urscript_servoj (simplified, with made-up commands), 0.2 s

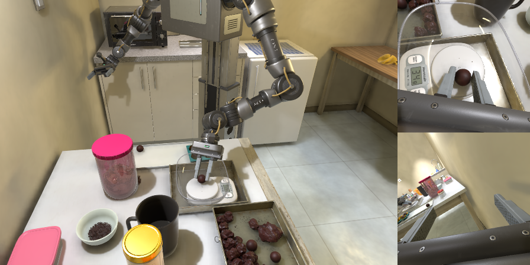R joints -33 52 -3 68 -1 65 -128, 317 -545 153, 82 57 -7, 54 -81 -23, 110. L joints 2 40 -42 99 24 -57 -125, 485 399 67, 63 29 -72, 41 -91 0, 30. Torso joints 888. Base. Camera 1024 855 711, -63 -55 -54, -66 75 1
right: servoj([-0.5741, 0.9104, -0.0487, 1.1906, -0.0137, 1.1344, -2.2338])
right: rq_move(0)
left: servoj([0.0317, 0.7017, -0.7329, 1.7295, 0.4127, -0.9937, -2.1788])
left: rq_move(185)
set_torso([0.888])
set_base([0.000, 0.000, 0.0000])

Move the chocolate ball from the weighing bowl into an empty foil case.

right: servoj([-0.5759, 0.9100, -0.0477, 1.1914, -0.0130, 1.1350, -2.2340])
left: servoj([0.0086, 0.7458, -0.7374, 1.8255, 0.4175, -1.0266, -2.1943])
left: rq_move(189)
set_base([0.000, 0.000, 0.0003])
